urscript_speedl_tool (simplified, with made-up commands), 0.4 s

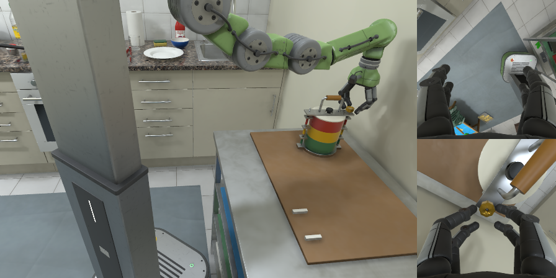R 540 440 892, 0 100 1, -62 -1 78, 32, tips 18 -24 147, 18 24 147, -18 22 146, -18 -23 146. L -450 433 1237, 0 100 0, 83 0 -55, 126, tips 18 74 147, 18 -74 147, -18 -74 147, -18 74 147. Base. Camera 629, 2 56 83, 100 -3 0

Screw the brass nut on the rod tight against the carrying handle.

right: speedl(in_tool([0.002, 0.019, 0.000, 0.00, 0.01, -1.07]), a=5)
right: rq_move(191)
right: set_thumb([0.000, 0.000, 0.000])
right: set_index([0.000, 0.000, 0.000])
right: set_middle([0.000, 0.000, 0.000])
right: set_ring([0.000, 0.000, 0.000])
left: speedl(in_tool([0.000, 0.000, 0.000, 0.00, 0.00, 0.00]), a=5)
left: rq_move(0)
left: set_thumb([0.000, 0.000, 0.000])
left: set_index([0.000, 0.000, 0.000])
left: set_middle([0.000, 0.000, 0.000])
left: set_ring([0.000, 0.000, 0.000])
set_base([0.000, 0.000, 0.000])
